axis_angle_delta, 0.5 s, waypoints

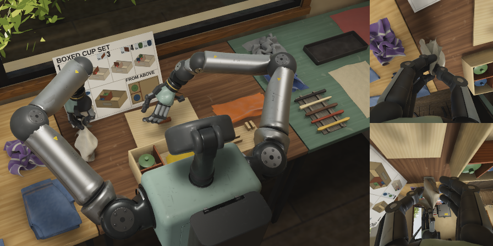R 543 -35 163, -2 64 -77, -100 -2 0, 34, tips 0 -27 145, 23 25 146, 0 25 146, -23 25 147. L 569 210 204, 1 0 -100, -40 -91 0, 0, tips 0 10 145, 23 2 145, 0 -7 148, -23 3 145. Base. Camera -525 382 1554, 55 -30 -78, -42 -91 5

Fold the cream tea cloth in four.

right position: 0.7 3.2 -1.6; rotation: 1.00 0.02 -0.07 4.9; thumb: 0.0 0.0 0.0; index: 0.0 0.1 0.0; middle: 0.0 0.0 0.0; ring: 0.0 0.0 0.0
left position: -0.5 0.0 2.2; rotation: -0.03 0.03 1.00 2.2; gripper: 0.0; thumb: 0.0 -0.8 -0.3; index: 0.0 0.0 0.0; middle: 0.0 0.8 -0.3; ring: 0.0 0.0 0.0
base: 0.0 0.0 0.0
